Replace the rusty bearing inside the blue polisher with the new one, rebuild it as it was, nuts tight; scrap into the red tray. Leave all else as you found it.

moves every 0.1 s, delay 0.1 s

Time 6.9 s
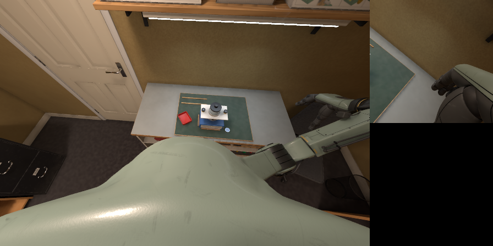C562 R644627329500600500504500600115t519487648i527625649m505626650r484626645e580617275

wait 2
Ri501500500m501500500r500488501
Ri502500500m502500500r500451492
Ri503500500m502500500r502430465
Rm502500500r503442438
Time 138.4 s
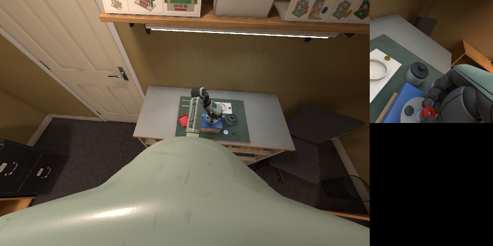C562 R549693369499600500600501492016t520538648i531573649m508574649r487548573e505657283

R500500500501460500500t501520493i498491497m500491496r500501497
R500500500501462500500t501522493i498490497m499490496r500501497
R500500499501463500500t501523492i498489497m499489496
R500500499501465500500r500501498
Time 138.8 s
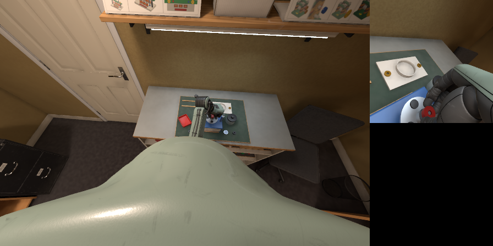C562 R549693369500600499587501549016t520539648i531574649m508574649r487550569e505661270

R501500500501466500500i498489496r500502498
R501500500501467500500
R501500500500468500500
R501500500500467500500
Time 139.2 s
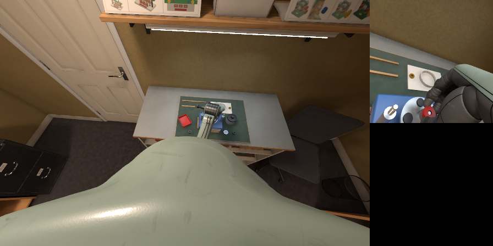C562 R550693369500600500551500586015t520539648i531573649m507574649r487552567e507662266

R501500500500467501500
R501499500500468501500
R501500500500466501500
R501500500500465501500
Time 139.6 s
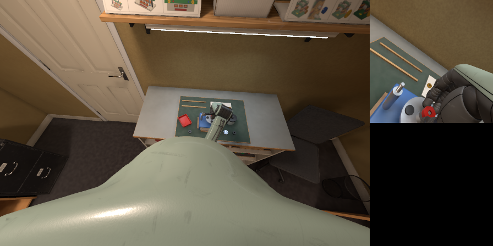C562 R550693369501600500504500600015t520539648i531573649m507573649r487552567e513661269

R500499500500463501500
R500500501500461501500
R501500501499459501500
R500499500499457500500
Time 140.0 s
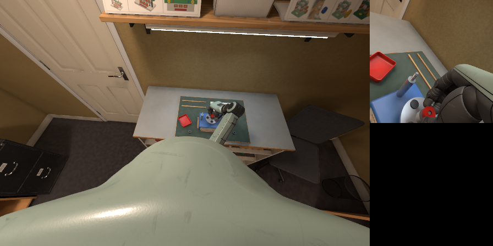C562 R550693369500600500449500586015t520539648i531573649m507573649r487552567e523656280

R500500501499456500500
R500500501499458501500
R500499500499466501500
R500497500499482500500
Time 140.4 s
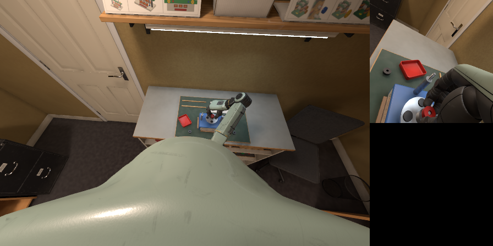C562 R550693369500600500408500539015t520539648i531573649m507573649r487552567e532647294

R499497500
R499498500500499500500t501522493m500490496
Rt500515495i499493498m501493497
hold
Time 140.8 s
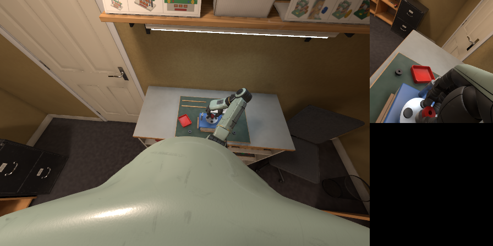C562 R550692370500600500404500529015t519539648i531573649m507574650r487552567e533645296

R500500500
R500499500500501500500
R500494500500502500500
R500489499500504500500
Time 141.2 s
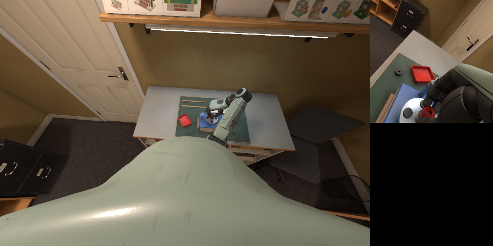C562 R550692369500600500404500530016t518539648i531573649m508575650r487552567e532646295

R500487499500505500500
R499486500500507500500
R497480503500510500500
R492478506500513500500t503515496
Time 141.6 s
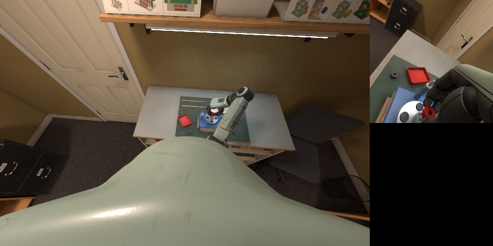C562 R550686369500600500408500539016t518539648i531573649m508575650r487552567e532647294

R482484512500516500500t503517495i498492498m499490496
R475494517500517500500t503520493i498491497m499489495
R473503519500518501500t503523492i498489496m499488495
R473511520500518501500
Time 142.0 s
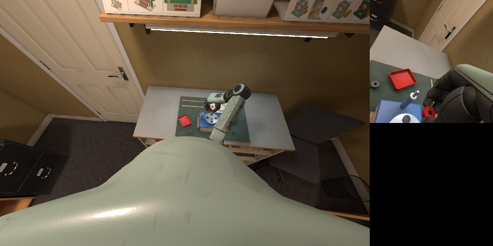C562 R542680376500600500420500560016t519539648i531573649m508574650r487552567e525650292

R473515520500518500500
R474517519501518500500
R474519518501518500500
R475521517501518500500
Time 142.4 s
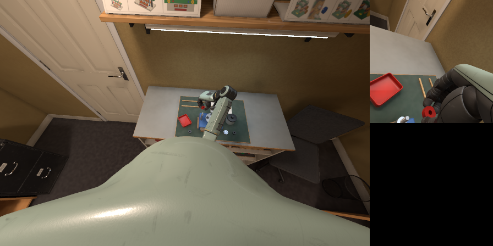C562 R530687384500600499439500580015t519539648i531573649m508574650r487552567e517654288

R477524516501518499500
R480527515501519499500
R482530512501519500500
R485532510501518500500
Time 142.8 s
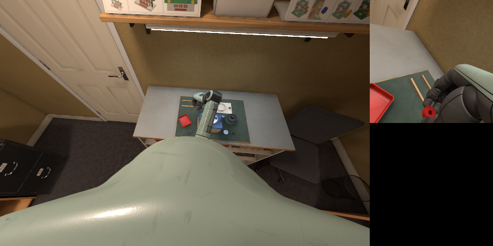C562 R520698391500600499464500593015t519539648i531573649m508574650r487552567e510657284

R488533508501518499500
R491535506500518499500
R494536504500518500500
R497533502501516500500
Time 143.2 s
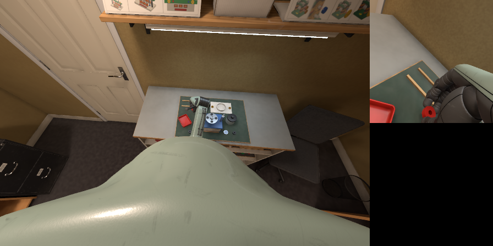C562 R515712395500600499491501600015t519539648i531573649m508574650r487552567e506658281

R499526500501510499500
R500517499500504499500t502515496i498493498m500493497
R500508500t500504499i500498499m500498499
R500503500t500499500i500501500m500501500
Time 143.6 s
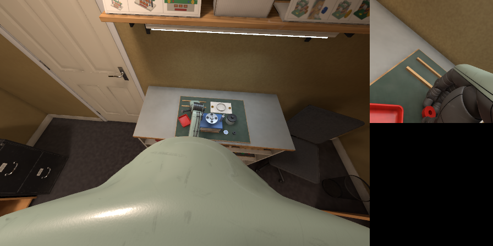C562 R515722395500600499504501600016t519539648i531573649m508574650r487552567e504659280

hold
Ri500501500m500501500
Rt500499500i500501500
Rt500497500i500504500m500504500
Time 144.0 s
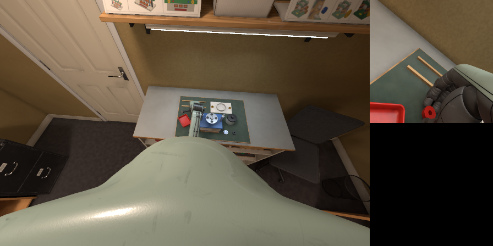C562 R515722395500600500504500600020t519537648i531575649m508576650r487552567e504659280

Rt501494500i500507500m500506500r500498505
Rr500497507
Ri499503500r500497508
R500497500t500498500r500499507
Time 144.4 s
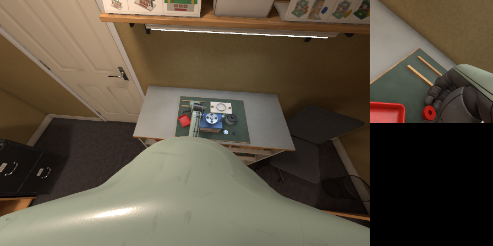C562 R515722395500600499504501600031t519531648i531582649m508582650r487549573e504659280

R500488500t500495500i500504500m501504500r500500505
R500477500t500492500i500507500m501507500r500500503
R501464499500501500500t500490500i500510500m500510500
R502454498t500489500i500511500m500511500r500500501
